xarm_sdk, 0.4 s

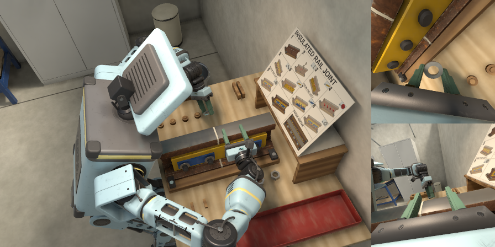R 477 -50 263, 0 100 0, 100 0 -1, 60. L 429 180 125, 15 -52 -84, -51 69 -52, 43. Base. Camera 252 -766 1316, 4 61 -79, 97 -22 -12
right.set_servo_cartesian([476.5, -50.1, 263.3, -67.1, -89.6, -22.6])
right.set_gripper_position(461)
left.set_servo_cartesian([428.6, 179.9, 125.5, -148.2, -9.1, -149.2])
left.set_gripper_position(331)
base.move(0.0, 0.0, 0.0)

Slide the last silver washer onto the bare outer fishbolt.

right.set_servo_cartesian([476.7, -50.2, 263.4, -53.2, -89.6, -36.5])
left.set_servo_cartesian([451.2, 122.9, 176.9, -125.0, -9.7, -161.7])
left.set_gripper_position(221)
base.move(-0.1, 0.0, 0.0)
